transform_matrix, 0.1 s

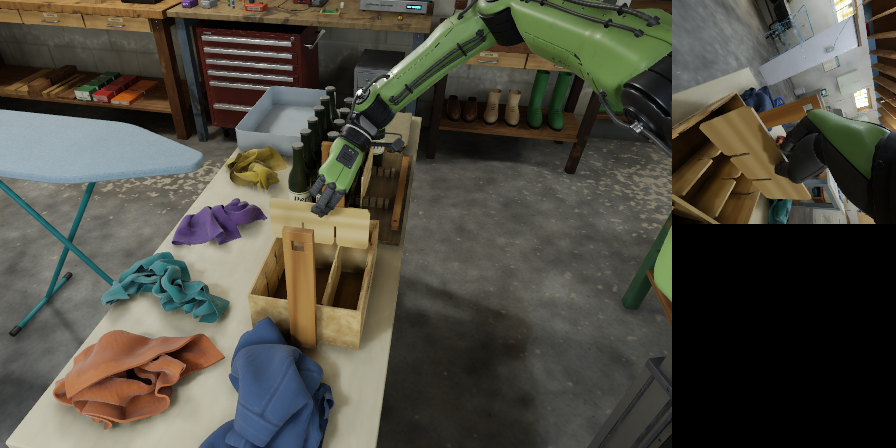R 441 -487 239, 50 -10 -86, 31 95 7, 0, tips 15 39 124, 24 53 126, 7 54 125, -10 42 56. Base. Camera 516 248 773, -11 -78 -61, -99 14 1
matrix: -0.809 0.312 0.498 0.441 0.306 0.947 -0.097 -0.487 -0.502 0.074 -0.862 0.239; gripper: 0.000; thumb: 0.015 0.039 0.124; index: 0.024 0.053 0.126; middle: 0.007 0.054 0.125; ring: -0.010 0.042 0.056
base: 0.000 0.000 0.000

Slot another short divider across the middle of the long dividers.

matrix: -0.809 0.313 0.498 0.441 0.307 0.947 -0.096 -0.487 -0.502 0.075 -0.862 0.234; thumb: 0.017 0.052 0.119; index: 0.022 0.044 0.123; middle: 0.006 0.048 0.123
